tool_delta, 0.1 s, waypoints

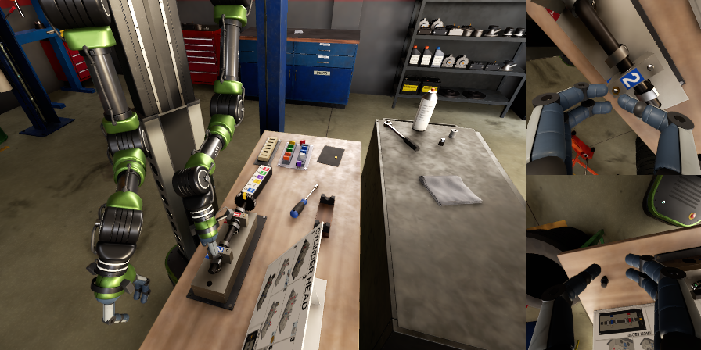R -338 657 322, 0 100 0, 38 -1 93, 35, tips 0 -27 146, 12 25 147, -12 25 147. L -179 672 511, -9 98 16, 48 18 -86, 9, tips 0 14 129, 12 -15 132, -12 -8 129. Base. Camera 1599, -2 62 79, 100 2 0

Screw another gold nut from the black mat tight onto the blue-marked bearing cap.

R500500500500500499501t500500500i500500500m500500500 L501506498500480389504t500502501i500500499m500494501 B500500500
